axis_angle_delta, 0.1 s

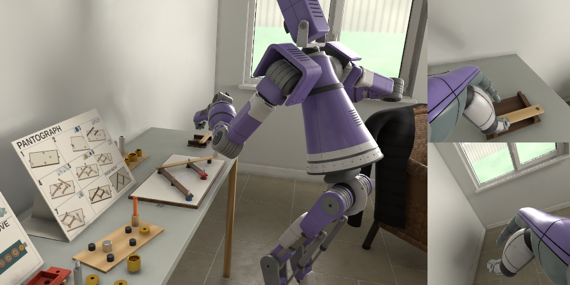R 395 -483 1001, 79 21 -58, 25 -97 0, 19, tips 15 23 124, 15 71 126, 7 44 74, -10 40 66. L 569 15 910, 25 -48 -84, -89 -46 0, 19, tips 15 -23 124, 15 -71 125, 6 -43 74, -10 -40 66. Base. Camera -681 1350 1422, 63 -71 -30, -74 -68 4

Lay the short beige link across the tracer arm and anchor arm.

right position: 0.0 0.0 0.0; rotation: 0.24 -0.70 0.67 0.1; gripper: 1.9; thumb: 0.0 0.0 0.0; index: 0.0 0.1 -0.1; middle: 0.0 0.0 -0.1; ring: 0.0 0.0 0.0
left position: 0.3 -0.5 -1.4; rotation: 0.10 -0.30 0.95 1.1; thumb: 0.0 0.0 0.0; index: 0.0 0.0 0.0; middle: 0.0 0.0 0.0; ring: 0.0 0.0 0.0
base: 0.0 0.0 0.0
